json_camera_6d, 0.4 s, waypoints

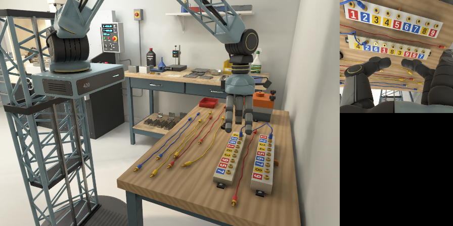R 251 31 835, 4 96 27, -28 27 -92, 24, tips 0 -25 158, 30 120 161, 0 22 160, -30 125 157. Base. Camera 1350, 0 -94 -35
{"arm": {"position": [0.251, 0.031, 0.835], "rotation": [0.960, 0.033, -0.279, -0.278, 0.267, -0.923], "gripper": 0.024, "thumb": [0.000, -0.025, 0.158], "index": [0.030, 0.120, 0.161], "middle": [0.000, 0.022, 0.160], "ring": [-0.030, 0.125, 0.157]}, "base": [0.000, 0.000, 0.000]}

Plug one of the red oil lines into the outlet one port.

{"arm": {"position": [0.239, 0.051, 0.787], "rotation": [0.971, 0.205, 0.123, 0.067, 0.257, -0.964], "gripper": 0.024, "thumb": [0.000, -0.025, 0.159], "index": [0.030, 0.121, 0.160], "middle": [0.000, 0.022, 0.160], "ring": [-0.030, 0.125, 0.157]}, "base": [0.000, 0.000, 0.000]}
